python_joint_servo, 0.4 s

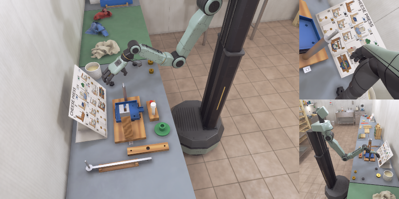R joints -16 19 107 0 -83 -26, 669 168 996, 22 -21 -95, 80 59 6, 115, tips 20 -16 144, 27 129 146, 6 130 147, -16 132 142. Torso joints 698. Base. Camera 436 1217 1969, 1 -66 -75, -100 2 -3
arm.servo_j([-0.276, 0.336, 1.868, 0.003, -1.443, -0.450])
arm.gripper.move(0.115)
arm.move_thumb(0.020, -0.016, 0.144)
arm.move_index(0.027, 0.129, 0.146)
arm.move_middle(0.006, 0.130, 0.147)
arm.move_ring(-0.016, 0.132, 0.142)
torso.move(0.698)
base.move(0.000, 0.000, 0.000)

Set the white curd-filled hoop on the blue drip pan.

arm.servo_j([-0.091, 0.348, 1.754, 0.156, -1.238, -0.763])
arm.move_thumb(0.020, -0.020, 0.143)
arm.move_index(0.027, 0.131, 0.145)
arm.move_middle(0.006, 0.132, 0.147)
